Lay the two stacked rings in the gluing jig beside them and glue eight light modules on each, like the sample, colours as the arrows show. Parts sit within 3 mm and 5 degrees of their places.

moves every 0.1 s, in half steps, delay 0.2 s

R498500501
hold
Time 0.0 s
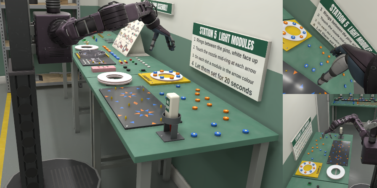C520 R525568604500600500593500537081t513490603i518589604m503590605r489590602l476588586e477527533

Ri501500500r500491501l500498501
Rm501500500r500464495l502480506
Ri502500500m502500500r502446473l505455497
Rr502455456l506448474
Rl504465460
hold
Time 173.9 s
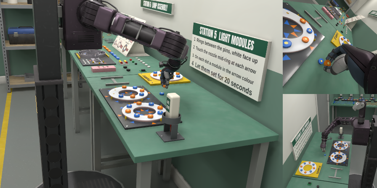C520 R530614610501600500467500594017t512524604i520554605m505554605r491535547l482535543e529549528

R383500481500460502500
R383500481500462502500
R383500481500462502500
R383500481500462500500e503510521
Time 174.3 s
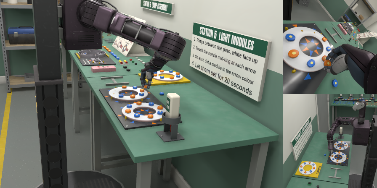C520 R507614606500600500442500582017t512524604i520554605m505554605r491536547l482535543e528550526

R383500481500460500500e503516531
R387502482500462502500
R401510485498466501500
R429522489500476500500
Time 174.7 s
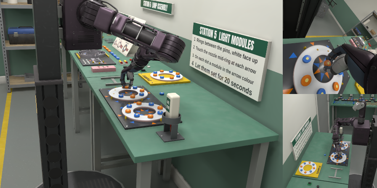C520 R484614602500600500422500563017t512524604i520553605m505554605r491536547l482535542e529553529

R458528494500486500500
R480526497
R494518501
R500510502
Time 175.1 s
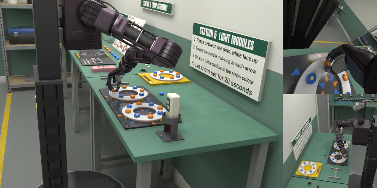C520 R471618600500600500414500551017t512524604i520553605m505554605r491536547l482535542e527559536

hold
hold
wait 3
R500500502
hold
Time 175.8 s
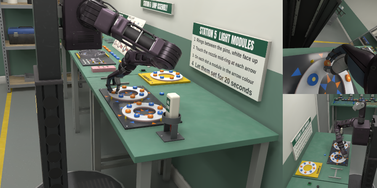C520 R471620600500600500414500551017t512524604i520554605m505554605r491536547l482535542e527561536

hold
R500500502
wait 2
R498500500
R497500497
hold
R499500498t500512496m500493497
hold
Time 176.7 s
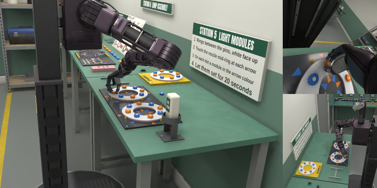C520 R471620599500600500414500551017t512524604i520553605m505554605r491536547l482535542e526561536

hold
hold
Rt500507499i499497500m500497499
R497502503500498500500t501500500i500501500m500500501
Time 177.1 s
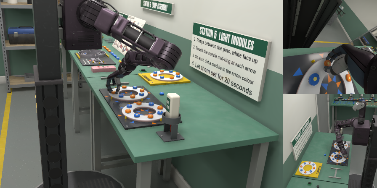C520 R471620599500600500414500551017t511523604i520553605m505554605r491536547l482535542e526561535

Rt500498500i500502500m500502500
Rt500496500i500504500m500504500
Rt500490500i500511500m500512499r500500501l500499501
R500498500t501489500i500511500m500512499r500497503l501497503
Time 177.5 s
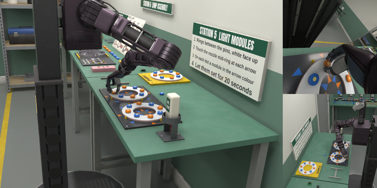C520 R471621599500600500413500550021t512521604i520555605m505555606r491536547l482535542e526561536

R500494500t501493500m500508500r500499505l500499504
R501488502m500503500r500499503l500499503
R511480505r500500502l500500505
R526472510r500501503
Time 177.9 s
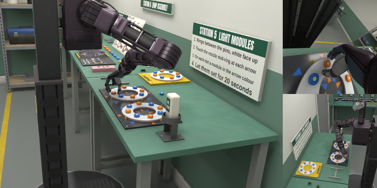C520 R471620599500600500413500550042t512512604i520566605m505567605r492534551l482533546e527561535

R556474517
R583482524r500500503
R602490528
R608496530
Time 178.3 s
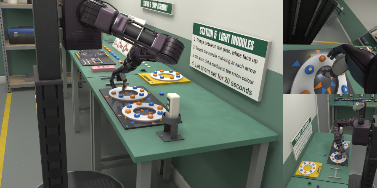C520 R479615601500600500413500550042t512512604i520566605m505567605r492535554l482533550e529555535

R610498530
R608498532
R606500531e506492526
R606504529
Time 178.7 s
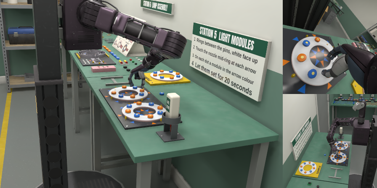C520 R501614607500600500413500550042t512512604i520566605m505567605r492534555l482533550e531550535

R604512529
R593522526
R565532520499502498500
R537536511
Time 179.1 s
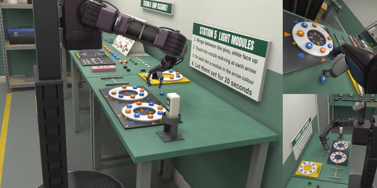C520 R523616613499600500413499550042t512512604i520566605m505567605r492534555l482533550e531550542

R514526503
R502510500500500498500
hold
R498500501
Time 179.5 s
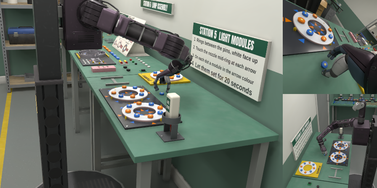C520 R530621614500600500414500551042t512512604i520566605m505567605r492534555l482533550e530554548

hold
R498506501t500512500i500488500m500488500
R496518501
R496522501t500512500i500488500m500488500
R498516501t500501500i500499500m500499500
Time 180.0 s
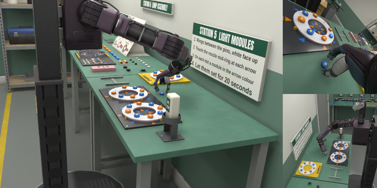C520 R530622614500600500414500551032t512516605i520561605m505562606r492534555l482533550e530555548

R500508502t501505499i499498500m500498499r500500499l500500499
Rt501510497i499495499m500496498r500500497l501500498
Rt501514496i499493498m500493497
Ri499492498m500493498l501500498
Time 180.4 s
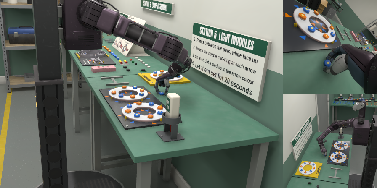C520 R530625615500600500414500551020t513523604i520556605m505555605r492534555l482533550e529557549

R498502500r500500498l501500498
Rr500500498
Rr500500498l500500498
Rr500500498l500500498
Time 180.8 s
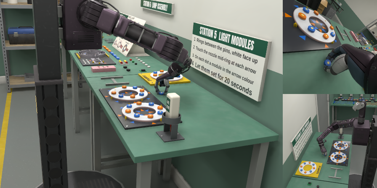C520 R530625615500600500414500551017t513524604i520555605m505554605r492534551l483533547e529557549

hold
R498498500r500500498l500500498e504492501
R498482500
R494464501
R469450501
R440446500r500501499l500501499
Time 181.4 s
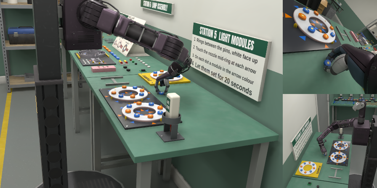C520 R530624614500600500414500551017t513524604i520554605m505554605r492534549l482533544e530555548

R412462498e506476473
R394480498e503486480
R384494497e500496492
R383498499r499501499l500501500e500502502
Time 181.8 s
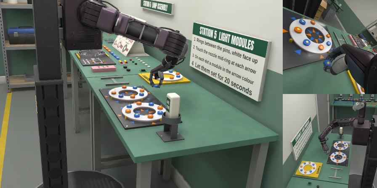C520 R520615614501600500414501551017t513524604i520554605m505554605r492534548l482534543e532550543

R383500499e499506512
R383500499e499508520
R384500497
R389504499
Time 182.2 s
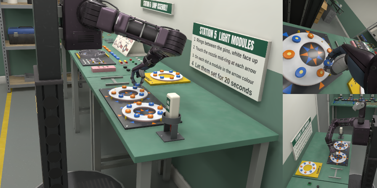C520 R496614614501600500414501551017t513524604i520554605m505554605r491535547l482535543e532550544

R414516498
R442526501
R471528499
R489524502
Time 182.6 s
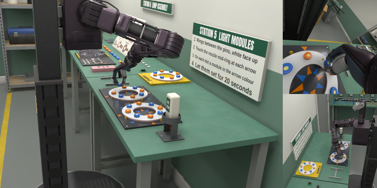C520 R475616613500600500414500551017t513524604i520554605m505554605r491535547l482535543e530554550

hold
R500506500
hold
hold
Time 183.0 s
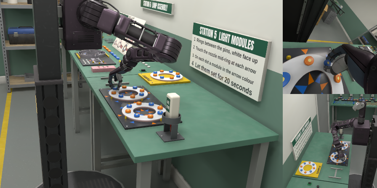C520 R472620613500600500414500551017t513524604i520554605m505554605r491535547l482535543e529558551

hold
R500500502t500506499i500497499m500497499
R500502502500498500500t500499500i500499500m500499500
Rt500498500i500502500m500502500
R500500502t500496500i500505500m500505500
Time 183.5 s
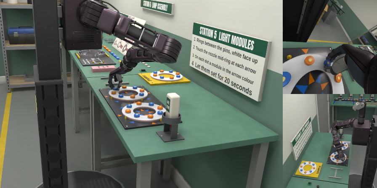C520 R472620613500600500414500551017t513524604i520554605m505554605r491535547l482535543e529558551

R500498502t500490500i500512500m500512500r500500501l500500501
Rt500490500i500511500m500511500r500499505l500500503
R498494501t500493500r500499504l500499503
R498488501i500502500l501498505
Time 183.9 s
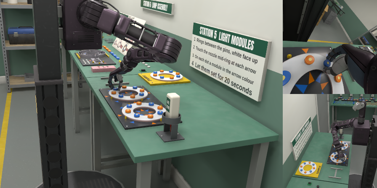C520 R472621613500600500413500550027t512519604i520559605m505559605r491535547l481535543e529558551

R500476500r501498503l500499503
R502464500
R509446504r500499503l500500501
R518430510r500501503l501499502
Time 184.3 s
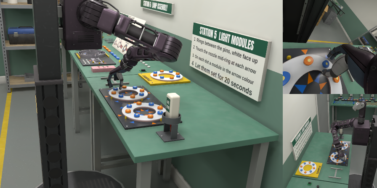C520 R472618613500600500413500550042t512512604i520567605m505567605r491534551l482533548e529557551

R530420513
R539418517r500501501
R545422519
R543430518500502500500
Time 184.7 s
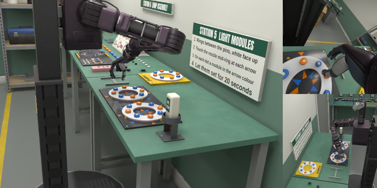C520 R476605615500600500413500550042t512512604i520566606m505567605r492533555l482533550e532548551

R534444514
R522460509e505468497
R511480507
hold
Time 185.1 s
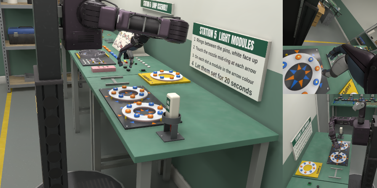C520 R485591618500600500414500551042t512512604i520566606m505567605r492534555l482533550e534539549

hold
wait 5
Rt500488500i500512500m500512500
Rt501479499i500520499m500523500
Rt500479499i500519499
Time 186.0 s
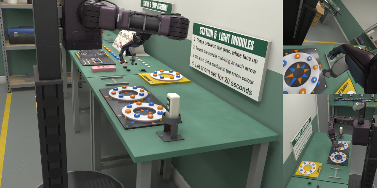C520 R486588618500600500414500551042t512512604i520566606m505567605r492534555l482533550e535536549

hold
Ri500505499
hold
hold
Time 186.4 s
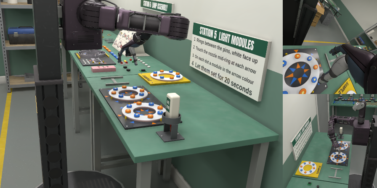C520 R486588618500600500414500551081t512491604i520587605m505589605r492534555l482533550e535536549

Ri500501500
hold
hold
hold
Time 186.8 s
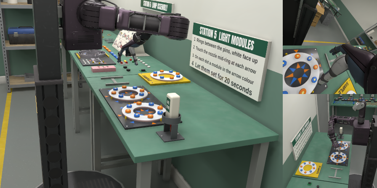C520 R486588618500600500414500551081t512490603i520589604m505590605r492534555l482533550e535536549

hold
hold
hold
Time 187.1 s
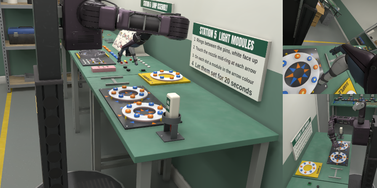C520 R486588618500600500414500551081t512490603i520589604m505590605r492534555l482533550e535536549

hold
hold
hold
hold
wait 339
done
